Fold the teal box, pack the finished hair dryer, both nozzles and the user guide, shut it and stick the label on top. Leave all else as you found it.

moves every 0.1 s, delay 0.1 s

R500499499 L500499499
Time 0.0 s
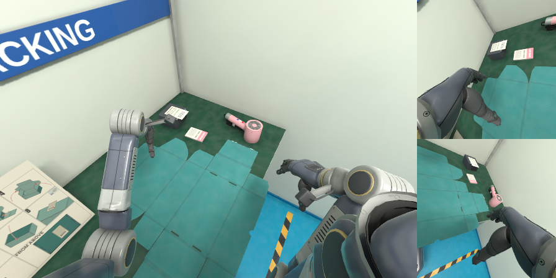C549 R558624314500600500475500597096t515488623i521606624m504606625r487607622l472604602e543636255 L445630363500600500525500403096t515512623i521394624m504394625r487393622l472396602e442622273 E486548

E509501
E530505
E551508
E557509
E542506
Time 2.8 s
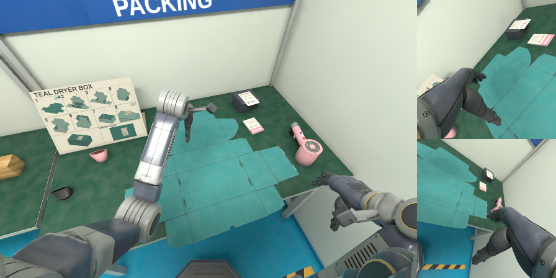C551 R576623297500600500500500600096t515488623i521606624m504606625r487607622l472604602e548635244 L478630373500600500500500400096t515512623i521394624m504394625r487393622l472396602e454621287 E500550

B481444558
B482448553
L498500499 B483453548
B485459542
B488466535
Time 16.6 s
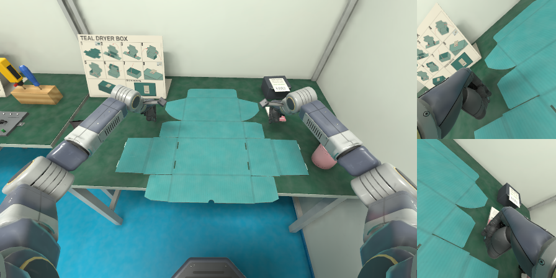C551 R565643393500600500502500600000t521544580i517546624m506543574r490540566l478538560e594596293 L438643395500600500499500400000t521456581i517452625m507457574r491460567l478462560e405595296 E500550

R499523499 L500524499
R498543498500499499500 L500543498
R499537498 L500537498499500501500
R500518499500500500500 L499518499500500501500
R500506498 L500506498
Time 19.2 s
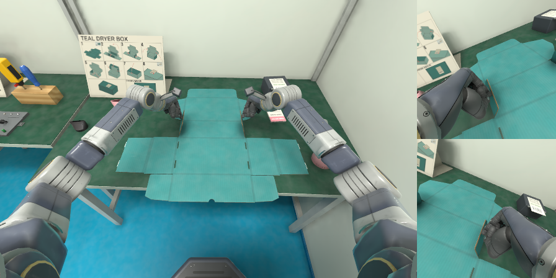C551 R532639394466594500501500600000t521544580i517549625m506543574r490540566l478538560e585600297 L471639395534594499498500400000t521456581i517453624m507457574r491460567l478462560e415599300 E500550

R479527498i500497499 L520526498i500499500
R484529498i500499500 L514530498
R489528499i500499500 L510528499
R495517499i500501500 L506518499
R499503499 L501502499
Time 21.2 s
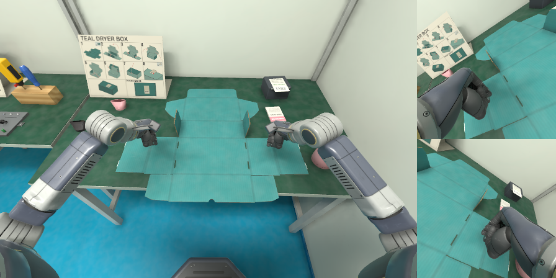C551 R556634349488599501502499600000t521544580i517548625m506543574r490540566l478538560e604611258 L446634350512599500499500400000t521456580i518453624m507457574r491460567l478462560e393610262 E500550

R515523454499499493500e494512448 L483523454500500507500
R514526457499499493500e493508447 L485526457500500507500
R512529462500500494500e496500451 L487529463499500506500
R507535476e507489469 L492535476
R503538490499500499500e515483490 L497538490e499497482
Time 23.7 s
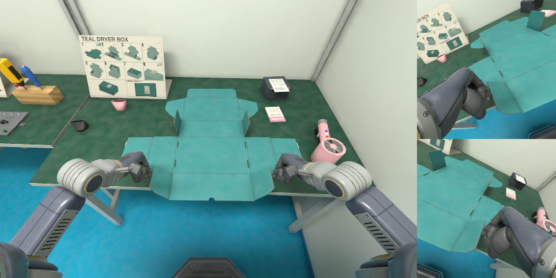C551 R551637327468595502502499600000t521544580i517548624m506543574r490540566l478538560e610606237 L450637328532595501500501400000t521456580i517451625m507457574r491460567l478462560e396616239 E500550

R461500499i500501500 L539501498
R464507498 L537507497i500501500e513511520
R466513498 L534513497i499498501
R469518499499500500500i499502501e478521511 L531518498
R474520499i500500501 L526521498
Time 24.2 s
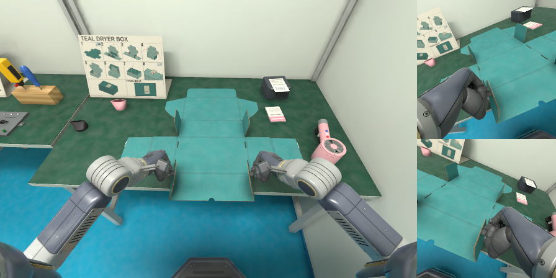C551 R530639326466594500501500600000t521544580i517548624m506543574r490540566l478538560e601615247 L472640327534594499499499400000t521456580i517452624m507457574r491460567l478462560e404622248 E500550

R480527498i500501501 L520527498
R484530499i500499500 L514529499
R489528499 L510527499
R495517499 L505518499
R499502499 L502503499
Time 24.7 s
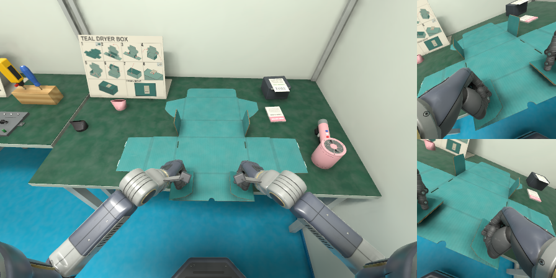C551 R522653326466594500501500600000t521544580i517549625m506543574r490540566l478538560e595620245 L479653327534594499499499400000t521456580i517452624m507457574r491460567l478462560e408625245 E500550

R502479499 L498479499
R505459500 L495458500
R512451501 L488451501
R520453504 L480454504
R527463512500499498500 L473463513500501502500i500499500e483486526
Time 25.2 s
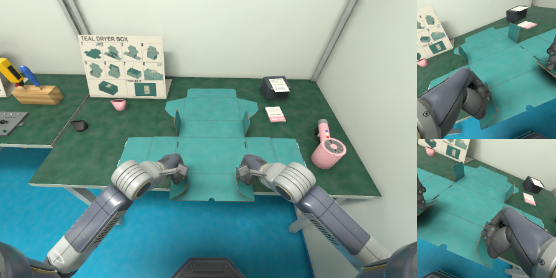C551 R528634327466594501501500600000t521544580i517548625m506543574r490540566l478538560e598618251 L474634328534594499499500400000t521456580i517452624m507457574r491460567l478462560e408624252 E500550

R531475521500499496500 L469474522500501504500e477480528
R534487530500500495500 L466487531500500505500e479480523
R536496534500500494500 L465496535500500506500i500498501e483481518
R538501535500500494500 L464501536501500506500i500498501e485482516
R538503535500501494500 L463503536501500507500e487483514
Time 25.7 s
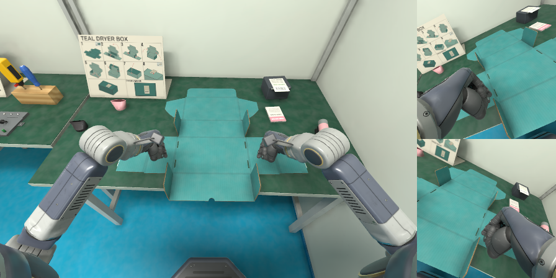C551 R547627343476597499500501600000t521544580i517548625m506543574r490540566l478538560e606608261 L455627345525597499498499400000t521456580i518453624m507457574r491460567l478462560e397613264 E500550

R539505533501500493500 L462505534501499507500e490485512
R540508531501500493500 L461508533501499506500
R540511529501500494500e505489509 L460511531500500506500
R540514528500500494500e505489509 L460513529500500506500
R542516526500501494500e503492508 L459516527501500506500
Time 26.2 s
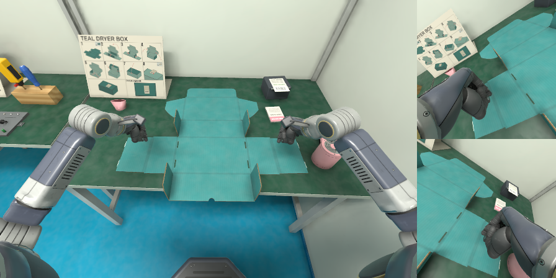C551 R567632360486599500500500600000t521544580i517548625m506543574r490540566l478538560e610600266 L435632361514599499498499400000t521456580i518452625m507457574r491460567l478462560e392606270 E500550

R542518524501501494500e501494508 L459518525501500506500
R542519523501500494500 L459519524501500505500
R541520522501500495500 L460520524501500505500
R538522522501500495500 L462522522501499506500
R534526519500500495500 L466526519501499505500
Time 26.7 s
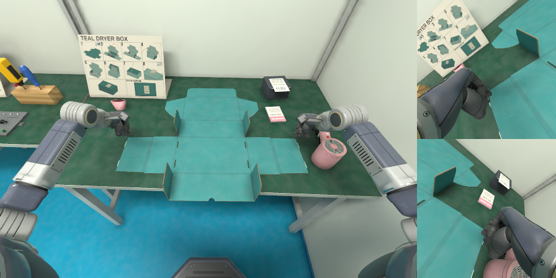C551 R593644375497600500500500600000t521544580i517548625m506543574r490540566l478538560e609598272 L410644377503600499499499400000t521456580i518452625m507457574r491460567l478462560e392602275 E500550

R522533511e492503510 L478534512501500503500e506501508
R509537504e491509505 L491537505e507506504
R502525500501500499500e493508502 L498524500
L501508498
R499505497
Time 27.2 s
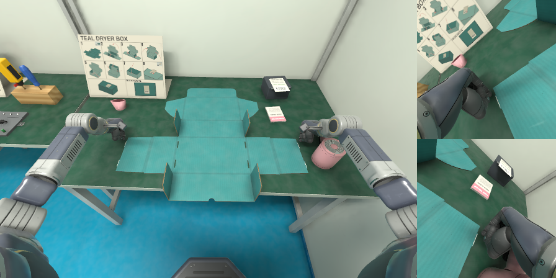C551 R599656379500600501500499600000t521544580i517547624m506543574r490540566l478538560e606600275 L403657381500600501499501400000t521456580i518453624m507457574r491460567l478462560e394604277 E500550

Li499499500
R499505498
R496504499 L504504499
R492504500 L507504499
R489503501i500503501 L510503499i499497501
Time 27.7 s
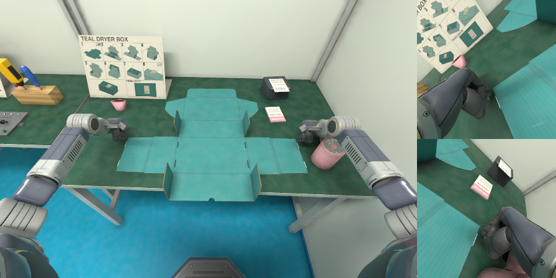C551 R599656379501600501501499600000t521544580i517546624m506543574r490540566l478538560e606600276 L404657382500600501499501400000t521456580i517453624m507457574r491460567l478462560e395604278 E500550

R489502501 L510502499499500500500
R492497501i499504501 L507497498
R495490499 L505490498
R495481499i499503501 L505481499i499498501
R492475498 L507475499i499498501
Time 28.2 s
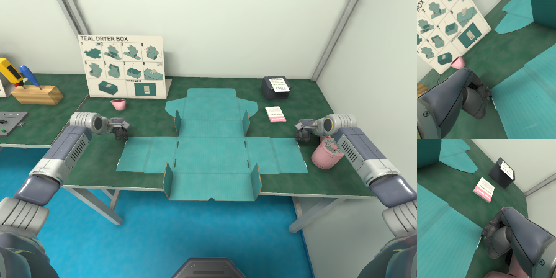C551 R596654379501600500500500600000t521544580i517550625m506543574r490540566l478538560e606599275 L407654381499600500499500400000t521456580i517450625m507457574r491460567l478462560e394603277 E500550

R487471498i499503501 L512471498i499500500
R481469499i500499500e505488506 L518470498i500503499
R476471500e504487508 L524471499i500503499
R471475500i500498499 L529474499i500504499
R468480500i500498499 L532480499e502491512
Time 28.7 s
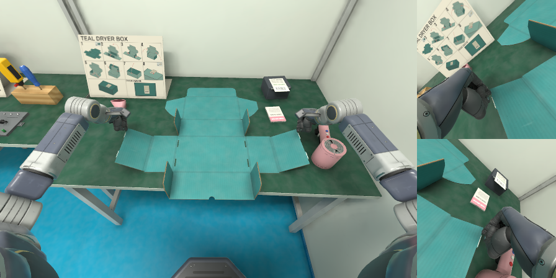C551 R589638380502600501501499600000t521544580i517552626m506543574r490540566l478538560e608593278 L413638381499600501500501400000t521456580i517449626m507457574r491460567l478462560e393599281 E500550

R467486499 L533486498e503493512
R467492498i500497499 L532492498i501505498e506497511
R470495498 L528495497e506498509
R487489493i501496499 L512488493
R504482488 L494478490i500501500
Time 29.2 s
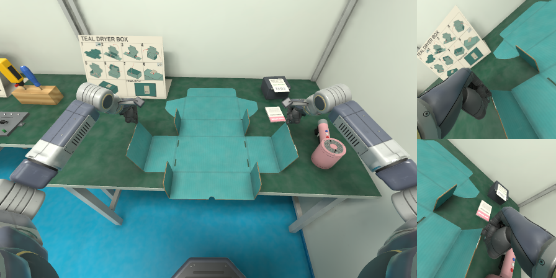C551 R576629379501600500500500600000t521544580i517548625m506543574r490540566l478538560e607591282 L427630380500600500499500400000t521456580i518455623m507457574r491460567l478462560e394596284 E500550

R509481491i500497499 L491480491i499497501
Ri500501500 Li500499501
Li500497501
Ri500501501
Ri500498500 L500500500
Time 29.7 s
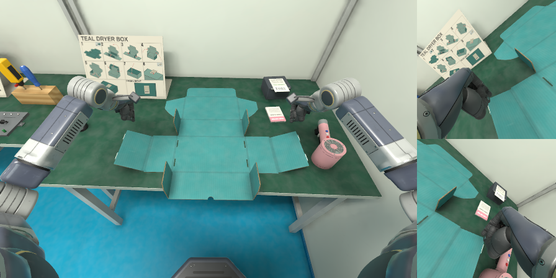C551 R578625377500600500500500600000t521544580i517548624m506543574r490540566l478538560e609589280 L424625378500600500499500400000t521456580i518454624m507457574r491460567l478462560e392595283 E500550

hold
Rt500500502i499501500
R500499498t500499515i498517504
Rt498483537i497535505
Rt494456542i497547502l501501500
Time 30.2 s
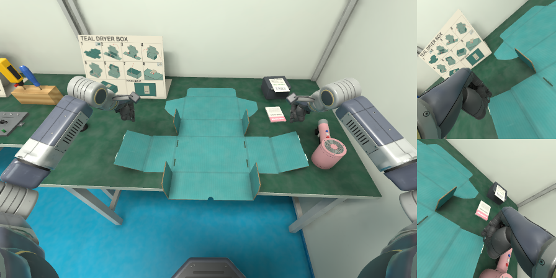C551 R578625377500600500500500600000t521544589i516553626m506543574r490540566l478538560e609589280 L424625378500600500499500400000t521456580i518454624m507457574r491460567l478462560e392595283 E500550

Rt495446527i500542497
Rt497461508i500529495
Rt500482498i501515496
Rt500493498
hold
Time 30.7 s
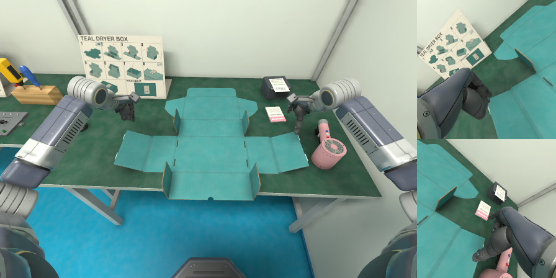C551 R578625377500600500500500600069t516490623i515605624m506543574r490540566l479539560e609589280 L424625378500600500499500400000t521456580i518454624m507457574r491460567l478462560e392595283 E500550

hold
Lt500500503i499495502
Lt499502518i497480504
Lt496520538i497465504
Lt494548539i498456500l501499500
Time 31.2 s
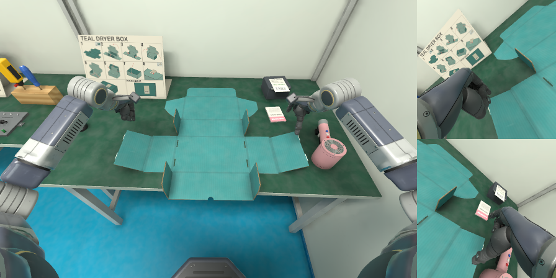C551 R578625377500600500500500600072t515488623i515606624m506543574r490540566l479539560e609589280 L424625378500600500499500400007t519464609i515428629m507457574r491460567l478462560e392595283 E500550

Lt495553524i500460496
Lt498534507i500474495
Lt500516499
Lt500506499
hold
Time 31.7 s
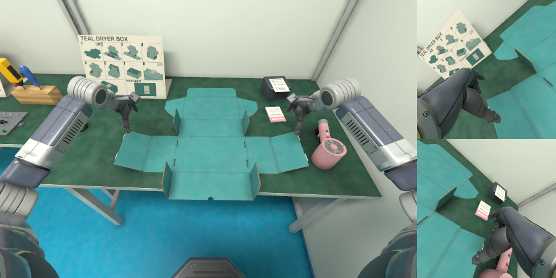C551 R578625377500600500500500600072t515488623i515606624m506543574r490540566l479539560e609589280 L424625378500600500499500400070t515511623i515395624m507457574r491460567l478461560e392595283 E500550

hold
R484500494500497501500t500509502i500492502 L506500489500507500500t500497501i500503501
R467500488499493502500t500517502i500482502e497503503 L513500479500515500500t500489501i500511501
R461499486499492503500t500516501e496503504 L515501475500518500500t500489501i500511501
R461499486500493503500t500512500i500488500e495504504 L515501475500519500500t500488500i500513500
R462501486499493503500t500510500i500490500e494505505 L515501476500519500500t500489500i500513500
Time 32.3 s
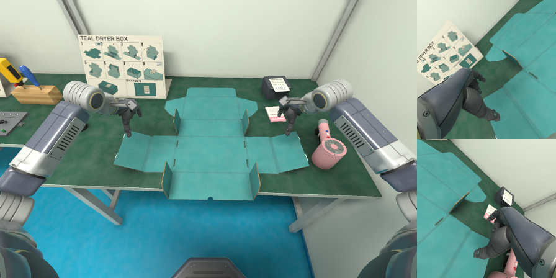C551 R562625372497600499490501599046t515505625i516588626m506543574r490540566l479539560e608591281 L431625369499600500474500404053t515500624i515407625m507457574r491460567l478461560e390598277 E500550

R463501487499492504500t500505500i500496500l500500499e493505507 L515501476500518500500t500488500i500513500
R462500488499492504500t500516499i500486499m500500498r500500498l500500498e493504507 L515500476499518499500t500487500i500513500
R462500487499492503500t500504500i500497500m500501500r500500501l501500500 L515500476499518499500t500489500i500512500
R462502488499493503500t500499500m500500501r500500501 L515501476500518500500t500490500i500507500
R462504489499493503500t500497500l500500501 L515501475500518500500t500491500i500505500e497502493
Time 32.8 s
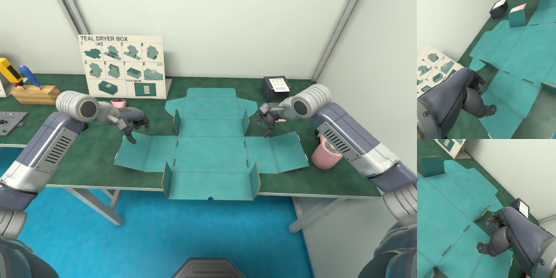C551 R543625366492600496476502597029t515517624i515577625m506544573r490540565l479539559e603594285 L438626357500600500445500416028t515484625i515426625m507457574r491460567l478461560e389601271 E500550

R462506491500493503500 L515501476500518500500t500500499i501503500e497500494
R462509493500493503500 L515501476500518500500t501490498i502515497m500500498r499499498l501500498
R462511495499493503500e485504513 L515501476499518500500t500499500i500502500m500499500r499500499l501500500
R463513496499494503500e484504513 L515501476499518500500t501487498i501510498m500500498r500500498l500500498
R464514498500494503500e482506512 L515501476500518500500t500502501i499493502m499500501r500500501l500500501
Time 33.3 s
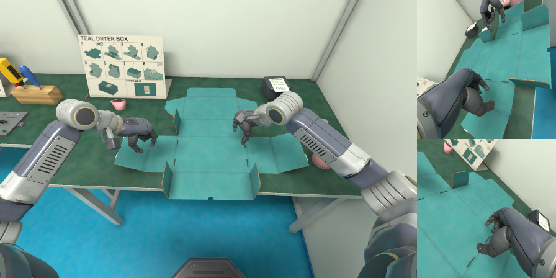C551 R520631362486599493463502593032t515514624i516579626m506543575r490540566l478539560e596597291 L447627343499600500418499443014t516474624i516435624m507457573r490460565l479461559e388601268 E500550

R464515498500494503500e481507512 L515501476500518499500t499502501i499495501
R465515498500494502500e480506512 L516500476499518500500
R467516498500494502500e480506510 L516500476499518500500
R472518499500495502500e482507507 L515501476500518500500t500501500
R479520499500497502500e485508504 L515502476500518500500
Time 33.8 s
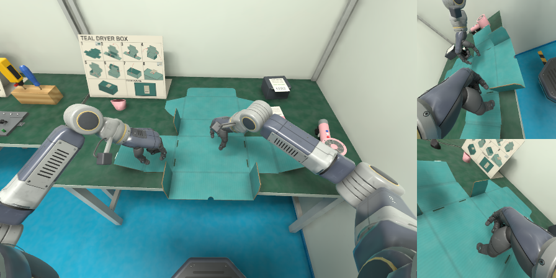C551 R502639361484598491453501588032t515514624i516579626m506543575r490540566l478539560e585600297 L455627331500600500404500472018t515476625i515430625m506457574r490460566l479461560e388602268 E500550

R487521499500498502500e490508500 L516501476500518500500
R493521498 L515504477500517500500
R498521499 L511516483500512500500
R500520499 L506527490499506500500
R500519499 L502532496499502500500
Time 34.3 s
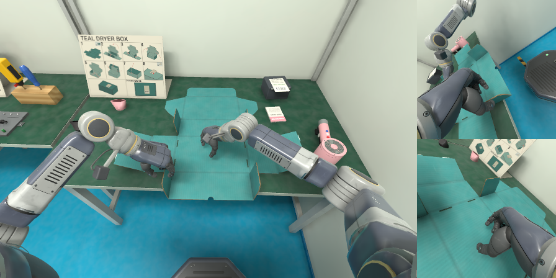C551 R497651361482598490451500587032t515514624i516579626m506543575r490540566l478539560e581605295 L462633321499600500400499500018t515477625i515430625m506457574r490460566l479461560e391606267 E500550

R500518499 L501530499
R501511499 L500518499
Ri499500500 L500505500501500500500
hold
Rt499501501 L500500501
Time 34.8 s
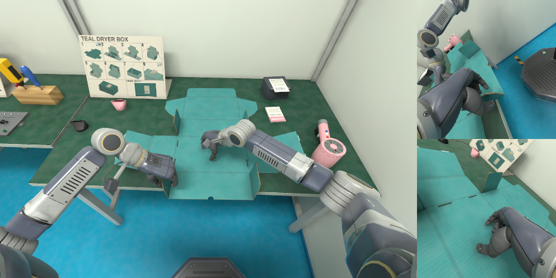C551 R496655362482598490451499587033t515513624i515580626m506543575r490540566l478539560e581606296 L462643321500600500400500501018t515477625i515430625m506457574r490460566l479461560e393609264 E500550

Lt500495500i500504500
Rt499502501 Lt500494500i500505500
Li500505500
Rt499502500 Lt500495500i500505500
Lt500496500i500505500
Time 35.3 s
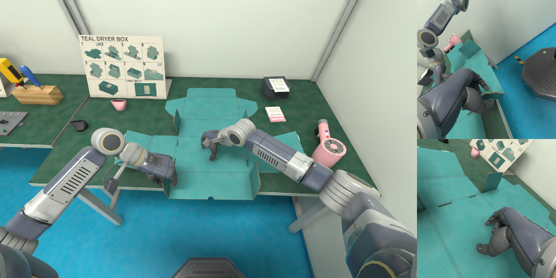C551 R496655362482598490451500587033t515513625i515579626m506543575r490540566l478539560e580606296 L462643321500600500400500501010t515470625i515435626m506457574r490460566l479461560e393609264 E500550

Ri500499499 Lt500496500i500505500
Lt500495500i500506500
Rt498503500 Lt500495500i501506500
Lt500495500i501506500
Lt500495500i501506500
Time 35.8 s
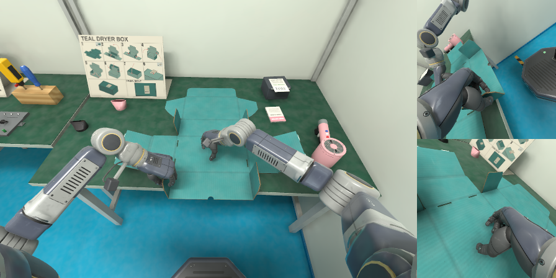C551 R497655362482598489451501587032t516514624i515579625m506543575r490540566l478539560e580606296 L462643321500600500400500501000t515464625i516443626m506457574r490460566l479461560e393609264 E500550

Ri500501501 Lt500495500i501506500
Lt500497499i500503499
L501499501t501492496i501507496m501500498r500500498l500500498
Rt497503500 L501494506t501486494i502513494m501500497r500500497
L501488512t502483493i503514492l501500497e497490515
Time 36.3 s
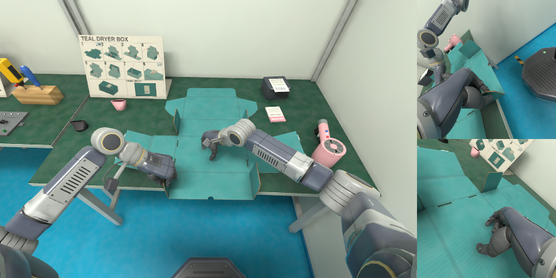C551 R497655362482598490451500587032t516514624i515578625m506543575r490540566l478539560e580606296 L462642322500600500400500501000t515461624i517448625m506457572r490460565l478461558e393609266 E500550

Ri500502500 L500484518i503515493m500500497r500500497e497486521
L500483524t501484494m500500497r500500497l501499497
L501484532m500500497
Rt497503500 L501487538m500500497r500500497l500500498
R501509498 L501492540m500500497l500500498
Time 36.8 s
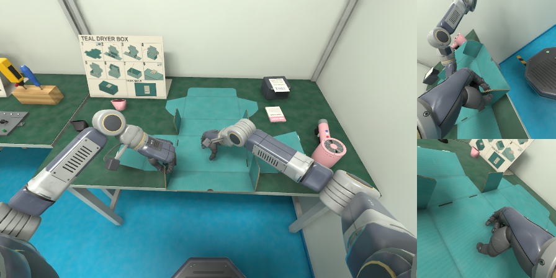C551 R497655362482598490451500587030t515517624i515581625m506543575r490540566l478539560e581606296 L463635334500600500400500501000t517460624i520448625m507457568r490460561l479460555e394601280 E500550

Rt497499501 L501499541m500500497r500499497l500500498e511485529
L500507539e512488525
Rt497498501 L500513534m500499497r500499498l500499498e514493521
Rt497497500i500499500 L500515526
Rt497496500 L499515519
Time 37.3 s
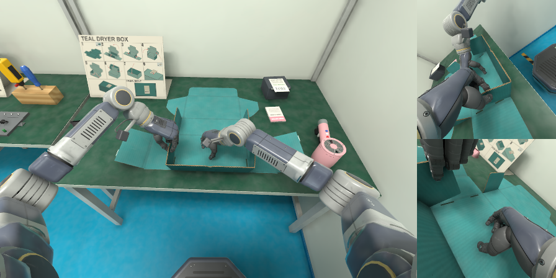C551 R496655362482598490451500587029t515518624i515580625m506543575r490540566l478539560e580606296 L463636355500600500400500501000t516460624i520448625m507456563r490459557l478459552e401595293 E500550

Rt497496500i500499500 L499511510t502485494m500499499r500499499l500499499
Rt497495501
hold
Rt497495501i500499500 L499504499r499499499
Rt497494500 Lt502489496i499513494
Rt497493500 Lt500496499i499504499r500499500
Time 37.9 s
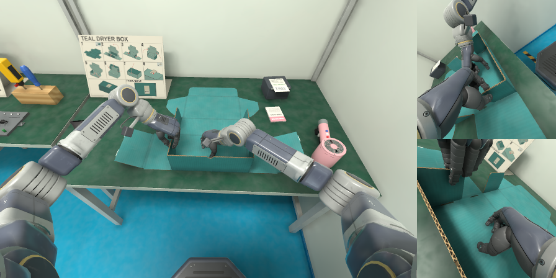C551 R496655362482598490451500587029t515517625i515579625m506543575r490540566l478539560e580606296 L463638358500600500400500501000t516460624i520448625m507455563r490458556l478458551e402595294 E500550

L499503499t500501500i500499500r501501501
Rt497492500 Lt500502500i501498500
Ri500501500 L500499499t500503500i501497500
Rt498492500 L500482500t500504500i501496500
L500466503502500500500t500512500i499486500m500501505r500501502l501502502
